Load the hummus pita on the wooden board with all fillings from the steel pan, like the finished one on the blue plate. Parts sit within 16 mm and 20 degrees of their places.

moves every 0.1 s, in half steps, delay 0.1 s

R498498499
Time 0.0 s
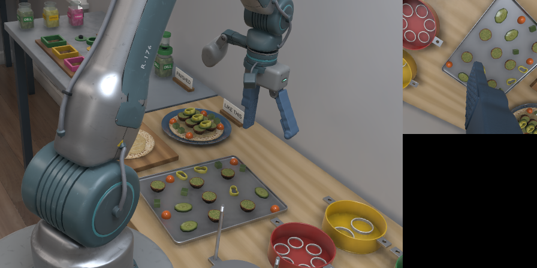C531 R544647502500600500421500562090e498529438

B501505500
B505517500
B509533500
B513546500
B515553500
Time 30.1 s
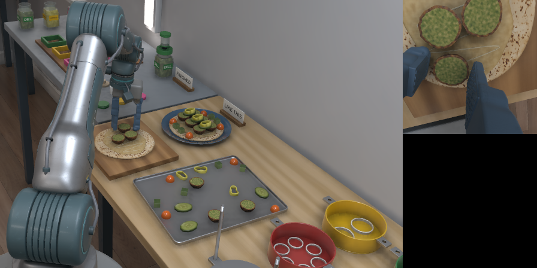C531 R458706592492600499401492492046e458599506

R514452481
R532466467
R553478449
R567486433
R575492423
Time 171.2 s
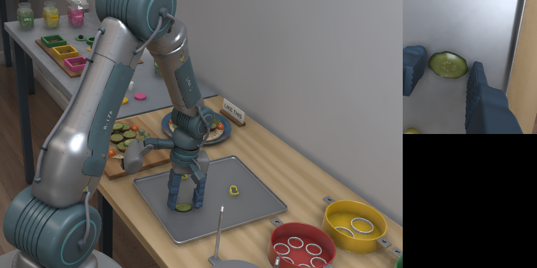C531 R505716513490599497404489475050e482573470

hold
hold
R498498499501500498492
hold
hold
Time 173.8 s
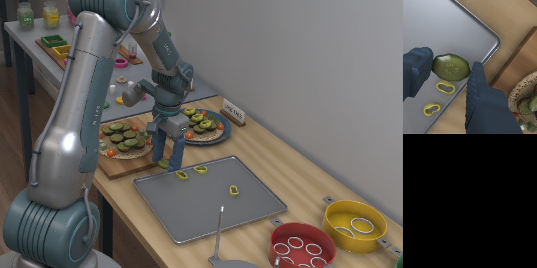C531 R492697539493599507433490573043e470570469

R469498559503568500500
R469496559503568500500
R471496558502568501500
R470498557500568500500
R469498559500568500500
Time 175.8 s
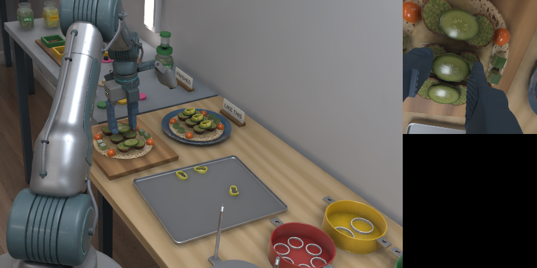C531 R470702582509599505584490553043e458588497

R501516496
R501520496
R500516497
R500508497
hold
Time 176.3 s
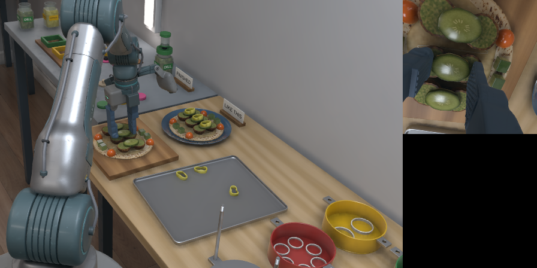C531 R470706582509599505584490553043e458590499

hold
hold
hold
R502496497
hold
hold
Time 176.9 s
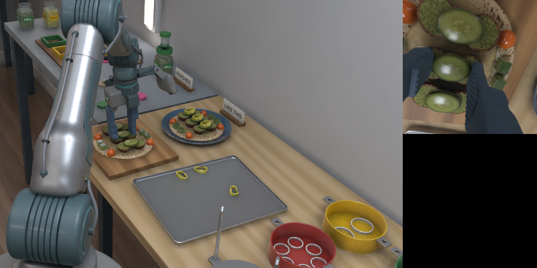C531 R470706582509599505584490553043e458590498

R501498496
hold
hold
hold
R500496497500500500504
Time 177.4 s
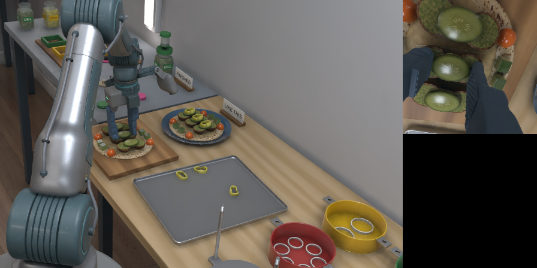C531 R470706582509599505584490553043e458589498

hold
hold
R501492498
R501486498
R501476498
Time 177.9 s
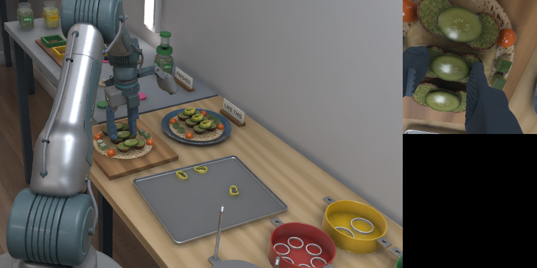C531 R470705582509599505584490553047e458589498

R502470497
R509464492499498502500
R520464483
R541470466498494503500
R558480449499492504500
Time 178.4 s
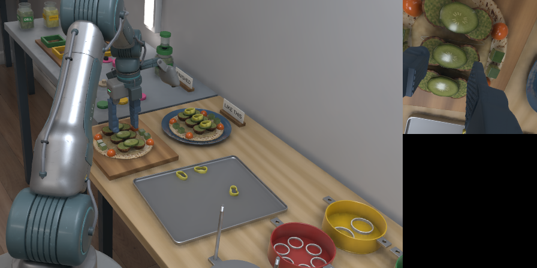C531 R473698580508600505584491554047e460585494

R573488439499490504500
R575494436498492503500
R575498436495492504500
R576498435495490504500
R579508434496490505500
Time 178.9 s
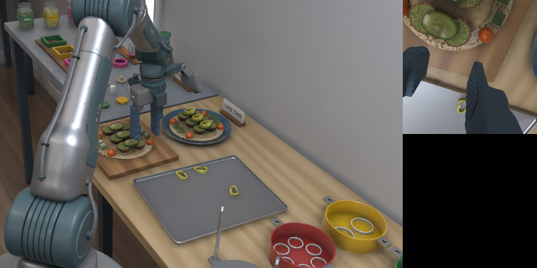C531 R491697565504600503579495561047e469579485

R578522436498492503500
R569540441496492502500
R557554450496492502500
R542552464496492502500
R528540476
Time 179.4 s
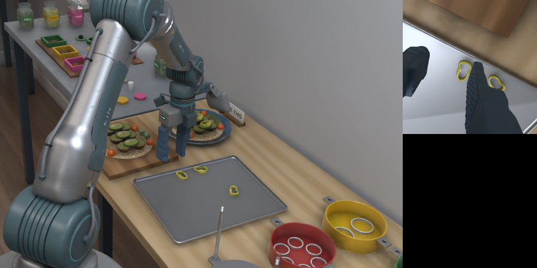C531 R508706551500600500574500567047e479581484

R512522487500498500500
R503506492
hold
hold
hold
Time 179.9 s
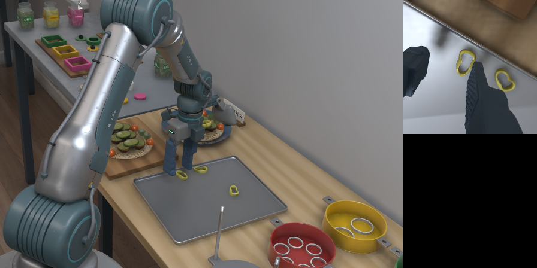C531 R511710549500600500573500568047e481582484

R494500498510500510495
R490502497520500520500
R488502496526500525500
R488502496528500526500
R487502498528500523500
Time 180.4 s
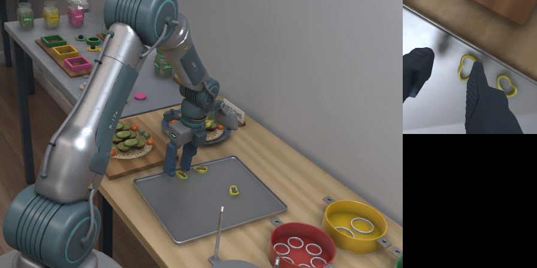C531 R509711549487598513573500568042e485580480

R490502497524502521500
R492502497518502516500
R497504498510500510500
R497508500
R498512499502500501500
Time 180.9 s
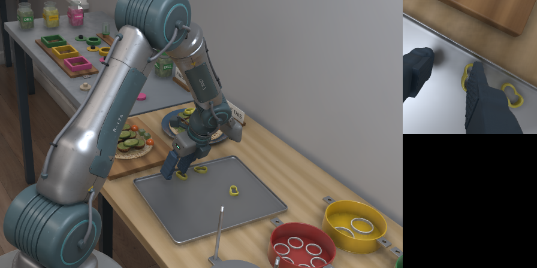C531 R507712549474592528573500568042e489581479

R503508492502500501500
R508502486
R513498482
R512498484
R512498484
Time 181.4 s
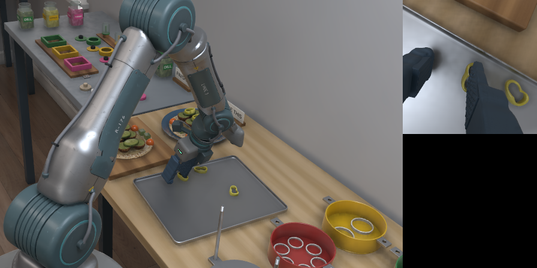C531 R509714546473592529573500568042e491581478

R511498486
R508498489
hold
R498496499
R496492502
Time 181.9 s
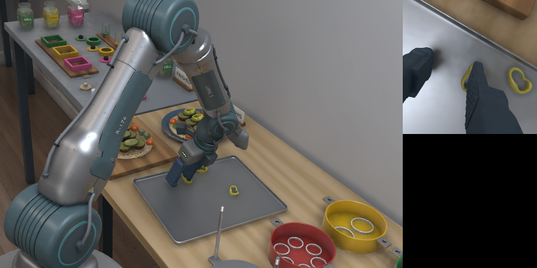C531 R511714544473592529573500568042e492581477

R496484502
R497480500498498499500
R498486499498486496500
R497492500496472492500
R499498502496462489500
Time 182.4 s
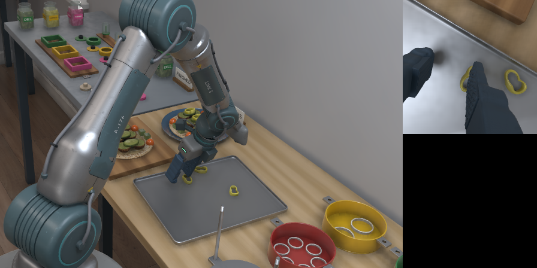C531 R511711545473593526569499573042e490580477

R499496502496462489500
R497498500496462489500
R497496500498462489500
R499496502498462489500
R499496502498464489500
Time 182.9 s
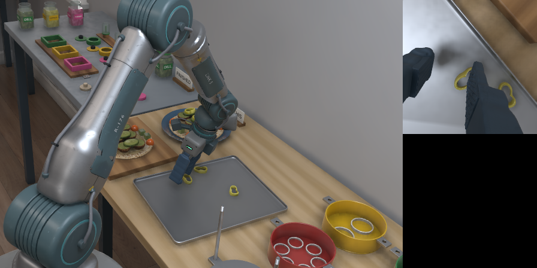C531 R510711545476596514540497591042e489582480

R498496503498464489500
R498496503501464488500
R499496502501462488500
R499496502501462488500
R500496503503464490500
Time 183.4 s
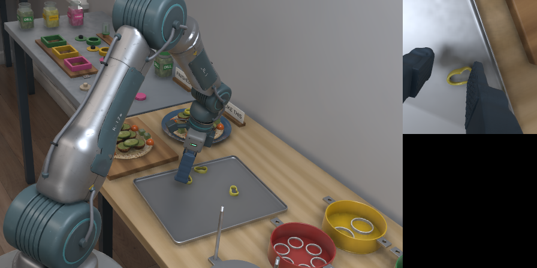C531 R510711547483598507508495600042e486582482

R499496504504464488500
R500496503506464489500
R498496503506464489500
R500496503506464489500
R499496504506462489500
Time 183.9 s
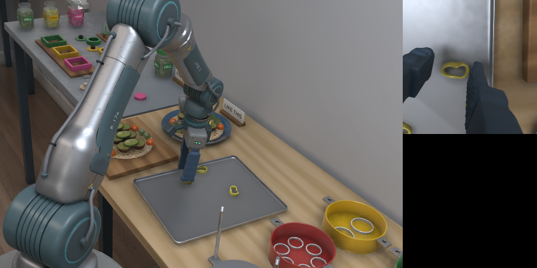C531 R510710548490599506475492597042e483581482

R499496504507462490500
R499496504508466493500
R500496500504480495500
R500496497501492498500
hold
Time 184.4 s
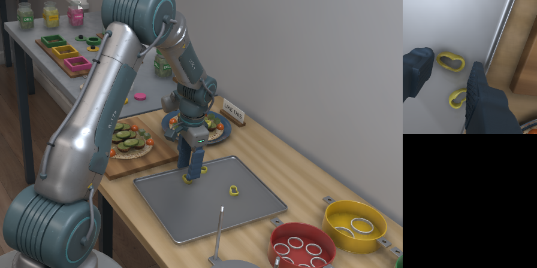C531 R510710549495600508450490586042e482580482

R500498497
hold
R501498498500508500500
R504500498501518498500
R506502499501526498500
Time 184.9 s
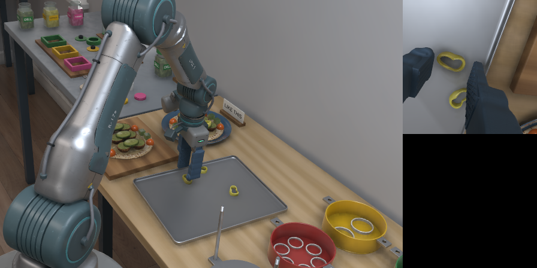C531 R510710549496600509455490589042e482580482

R507502498500530500500
R508504499500530500500
R508508499500530500500
R506516499500522500500
R502520497500512500500
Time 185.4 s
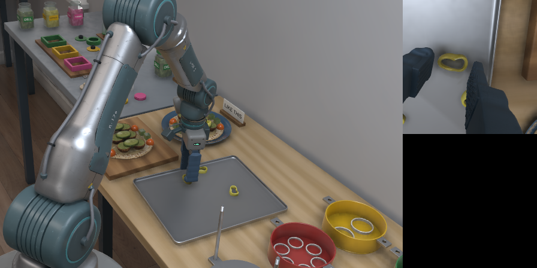C531 R512713549498600509478490597042e483581483

R502520497
R501516496
R501510496
hold
hold
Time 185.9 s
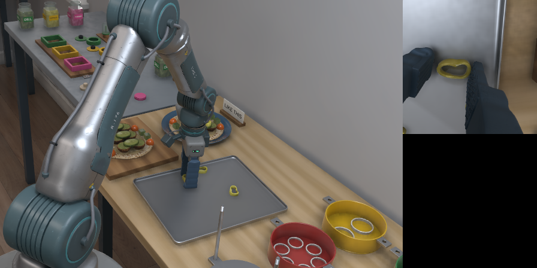C531 R513717549498600510480490597042e484583484

R498496499
hold
hold
hold
R500498497500500500492
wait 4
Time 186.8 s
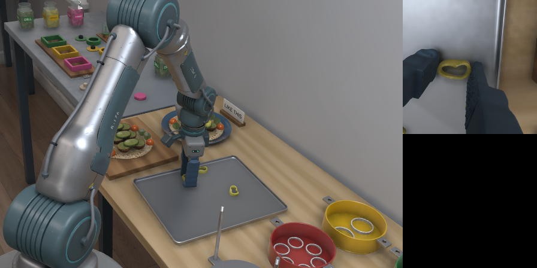C531 R512717549498600509480490597036e484583484

hold
hold
hold
R501492498
R501484498
R500472497
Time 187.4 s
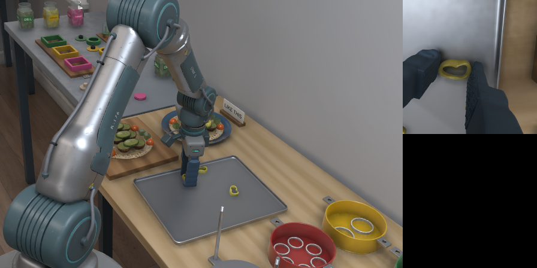C531 R513716549498600510480490597035e483582484

R497460498500498500500
R488438506500486500500
R476422515500472500500
R454426528500454500500
R436442539502442501500
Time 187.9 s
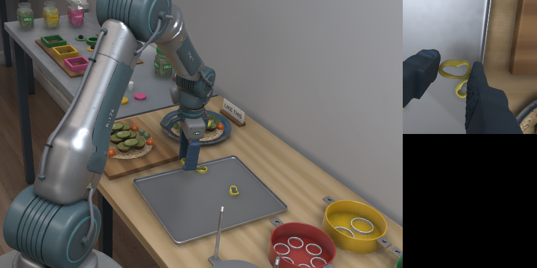C531 R508701552497600509462490592035e478577479

R424464548502436501500
R420480550500434500500
R419492549499434502500
R419496549500434503500
R420498550502434501500
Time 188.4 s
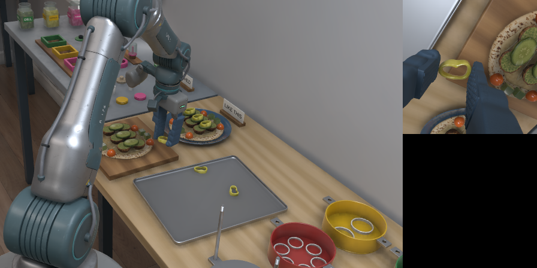C531 R488696565492600505418490556035e471579485

R420498550502434501500
R420496550502436501500
R421498549500436503500
R421502549500434503500
R424508548500434500500
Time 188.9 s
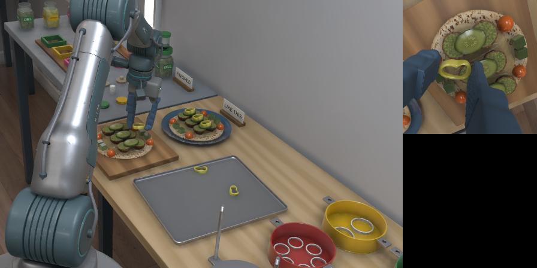C531 R468696578490599500401490502035e463587495

R430512543502438501500
R442516534502444501500
R462514521502458501500
R478510513500472500500
R489502504500486500500
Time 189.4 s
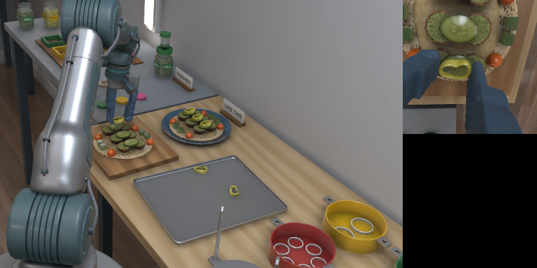C531 R455700587491600496409490459035e457595503

R497498500502496501500
R500496497
hold
R500498497
R500502497
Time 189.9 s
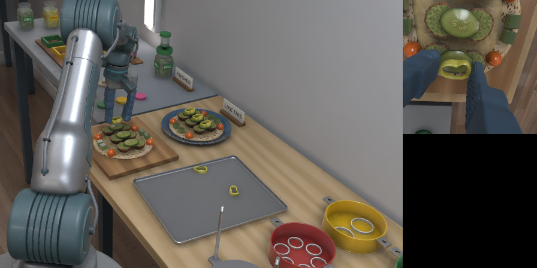C531 R454701587491599496410490458035e456595504

R502512497
R502516497500498500500
R502516497
R500510497
hold
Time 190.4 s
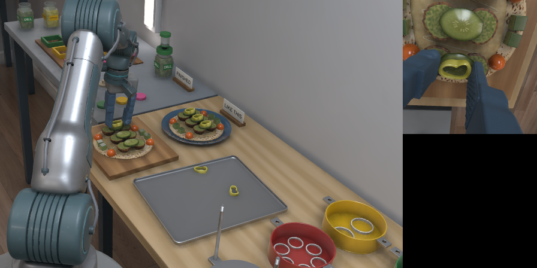C531 R455704587491599496410490457035e457597505

hold
hold
hold
R500498497500500500507
hold
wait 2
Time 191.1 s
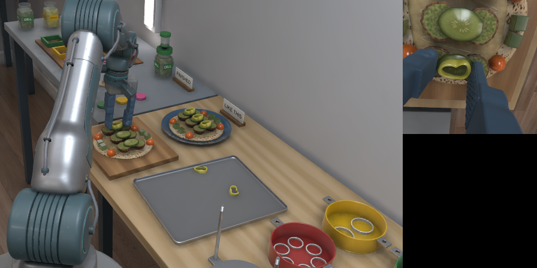C531 R454705587491599496410490457042e456597505

R501494498
R500490497
R498484496
R499474494
R502464494
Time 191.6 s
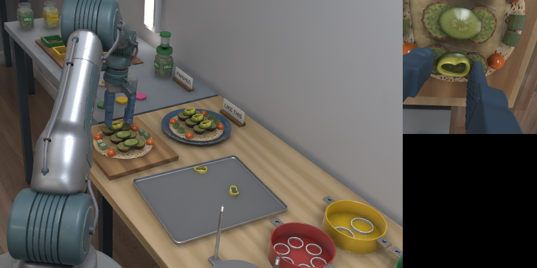C531 R454702587491599496410490457042e456596504

R514460488500494500500
R528464479500488500500
R555474463500480500500
R577482450500474500500
R591488438500470500500
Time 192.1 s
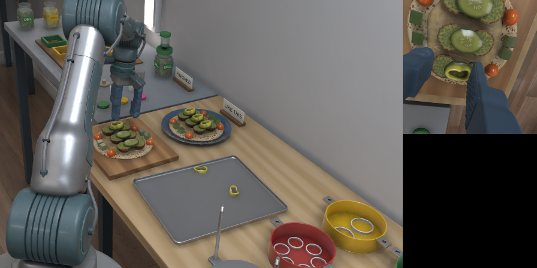C531 R464695581491599495417490446042e461590498

R595494436500470500500
R595498436500470500500
R595498436498470499500
R596496435498470499500
R598496436498470499500
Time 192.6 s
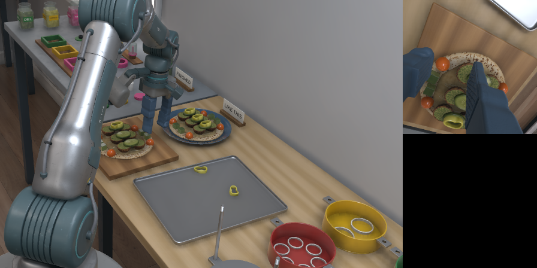C531 R488695565493599493434490425042e471583490

R598496436500472500500
R595498436501472498500
R595498436500470497500
R597496437500470497500
R598498436498470499500
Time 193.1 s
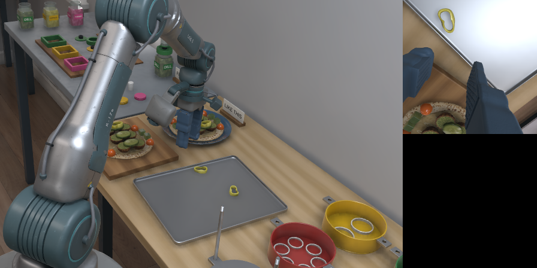C531 R513695549495599491456490411042e481580482

R598500436498470499500
R595514436498470499500
R593532439500472497500
R582552444500472497500
R569560454501474498500
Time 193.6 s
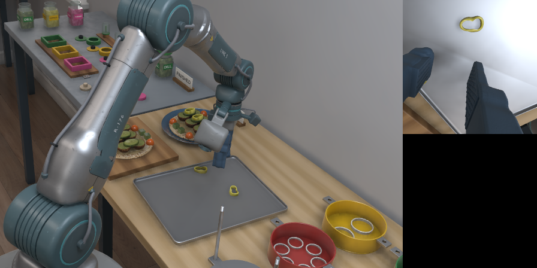C531 R537701534497599490480490402042e492582478

R548554469500480500500
R530540480498488499500
R513520490500494497500
hold
hold
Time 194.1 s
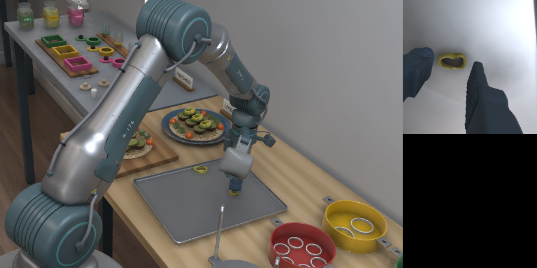C531 R544710529499599490491490401042e498586479

hold
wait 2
R498498499
R496498499
hold
R497498500
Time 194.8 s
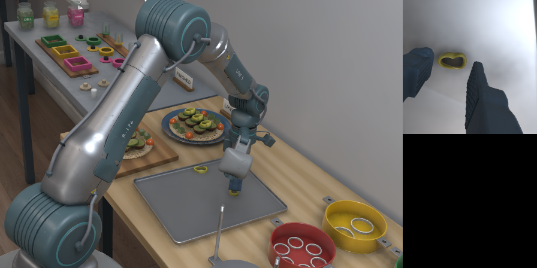C531 R544710529499599490491490401042e497585479

hold
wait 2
R498508499500498500500
R498518499500496500500
R500524497
R500522497
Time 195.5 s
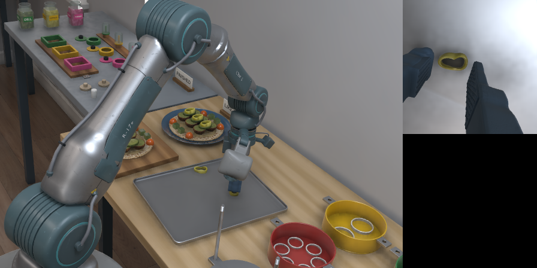C531 R544713530499599490492490401042e498587480

R498518499
R499514502
R499506502
hold
hold
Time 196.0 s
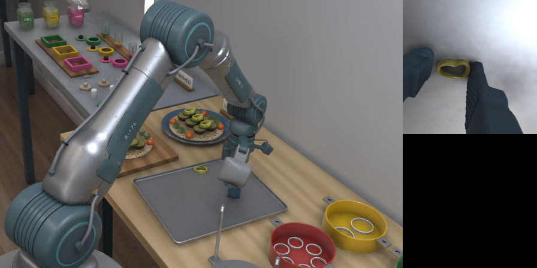C531 R544717530499599490492490401042e499589481

R498498499500500500492
hold
hold
hold
hold
hold
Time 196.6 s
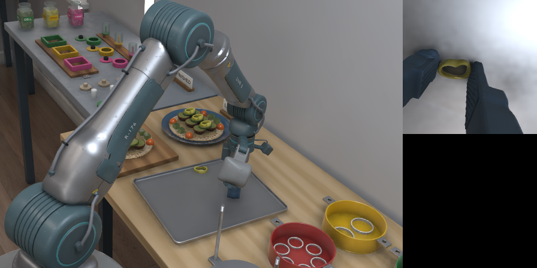C531 R544717530499599490492490401036e499589481

R500492497
R500484497
R498472499
R496458499
R485438506500506500500
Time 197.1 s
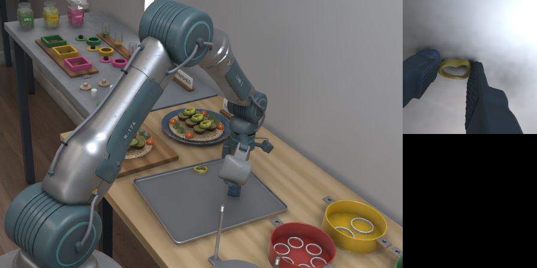C531 R544713530499599490492490401035e498586480

R469422514500514500500
R442422531500524500500
R419436545500530500500
R405458551500532500500
R401476553500534500500
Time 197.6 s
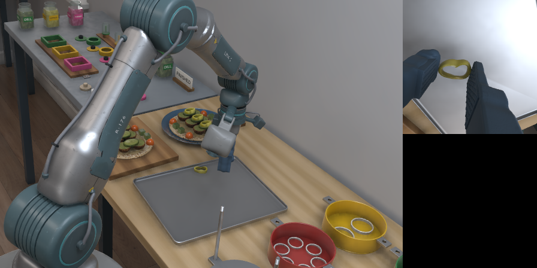C531 R531697537498600490475490404035e487579478

R399488555499534502500
R398494556500534503500
R399498555500534503500
R398498553502534501500
R399498555502532501500
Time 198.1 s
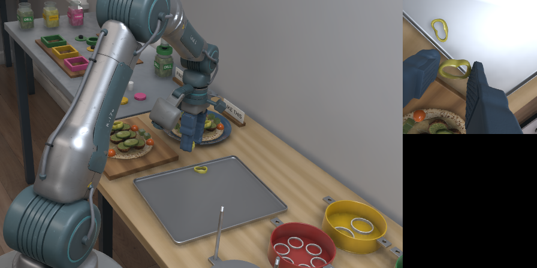C531 R506695551495599491447489416035e476580483

R399498555502532501500
R401498553502534501500
R401500553502534501500
R402502554502534501500
R403506553500534503500
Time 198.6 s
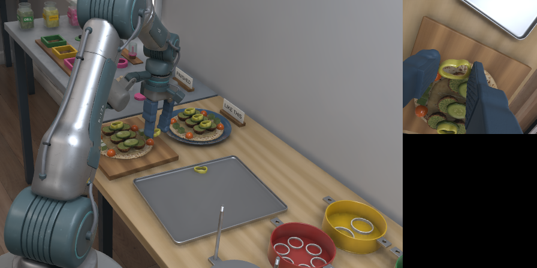C531 R480695566493600493425490435035e466583491

R414512545500532503500
R428516539502528501500
R451516526502522501500
R469510514502514501500
R486504505
